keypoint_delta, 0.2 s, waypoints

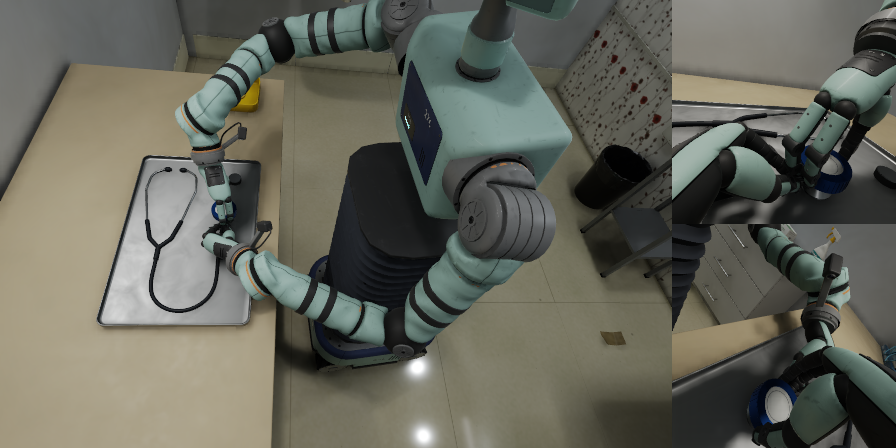R -151 722 486, 0 100 1, 30 1 -96, 45, tips 13 11 105, 18 68 105, 3 69 105. L -152 741 449, -4 54 84, 100 0 5, 0, tips 13 -35 104, 14 -47 106, 5 -38 52. Base. Camera 1561, 11 83 54, 99 -13 0

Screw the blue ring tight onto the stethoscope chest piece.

R500500501529501486469500511t501511499i499491499m501494499 L500500500500500499500500499t507459471i511543468m500501501 B500500500
